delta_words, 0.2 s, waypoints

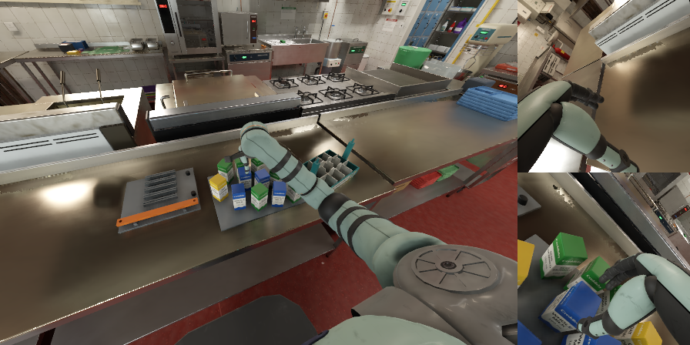R -39 434 470, 0 100 0, -27 0 96, 53, tips 13 7 104, 18 72 105, 3 72 105. L -612 233 89, 0 100 0, 88 0 -47, 81, tips 13 10 103, 18 -89 104, 3 -90 105. Base. Head -22 41. Camera 568, 2 71 71, 100 -3 0

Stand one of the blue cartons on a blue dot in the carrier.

R left 1 down 8 tipaway 0 open 1t500500500i500500500m500500500 L right 0 tipaway 0 B500500500 E501500
